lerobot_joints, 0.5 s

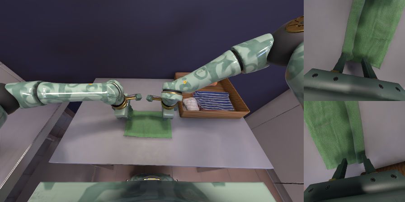R joints 113 14 -131 110 -113 58 -10, 433 -69 860, 13 2 -99, 99 -1 13, 45. L joints 86 40 -99 116 91 -82 12, 433 119 862, 13 -15 -98, -99 0 -13, 45. Torso joints 310. Base. Head 0 52. Camera 151 0 1338, 62 0 -79, 0 -100 0
{"right_j1.pos": 112.8, "right_j2.pos": 14.3, "right_j3.pos": -130.9, "right_j4.pos": 109.7, "right_j5.pos": -113.0, "right_j6.pos": 57.9, "right_j7.pos": -9.6, "right_grip.pos": 41, "left_j1.pos": 85.6, "left_j2.pos": 40.0, "left_j3.pos": -99.0, "left_j4.pos": 115.8, "left_j5.pos": 91.2, "left_j6.pos": -81.6, "left_j7.pos": 12.2, "left_grip.pos": 41, "t1.pos": 309.5, "forward.pos": 0.0, "left.pos": 0.0, "turn_left.pos": 0.0, "pan.pos": 0.0, "tilt.pos": 52.0}

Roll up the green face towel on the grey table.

{"right_j1.pos": 106.3, "right_j2.pos": 13.5, "right_j3.pos": -124.9, "right_j4.pos": 85.8, "right_j5.pos": -85.3, "right_j6.pos": 72.8, "right_j7.pos": -49.9, "right_grip.pos": 43, "left_j1.pos": 88.1, "left_j2.pos": 32.0, "left_j3.pos": -97.6, "left_j4.pos": 92.1, "left_j5.pos": 122.2, "left_j6.pos": -90.2, "left_j7.pos": -4.2, "left_grip.pos": 43, "t1.pos": 309.1, "forward.pos": 0.0, "left.pos": -0.1, "turn_left.pos": 0.0, "pan.pos": 0.1, "tilt.pos": 52.0}
